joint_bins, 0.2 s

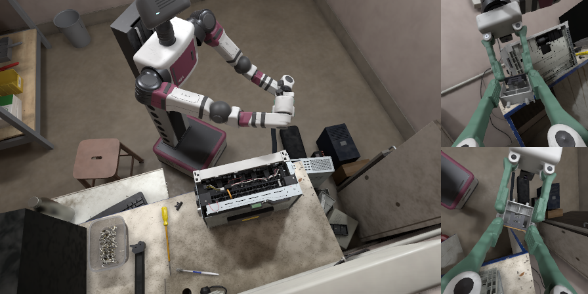R joints 79 2 26 -147 95 -90, 572 44 172, -1 34 -94, 93 34 11, 40. L joints 35 12 39 -60 78 -119, 562 82 154, 29 -93 21, -93 -32 -15, 48. Torso joints 685. Camera 669 -622 1216, -23 36 -90, 87 48 -3

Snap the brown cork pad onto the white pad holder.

130 128 123 128 126 127 127 128 128 128 128 128 128 97 128
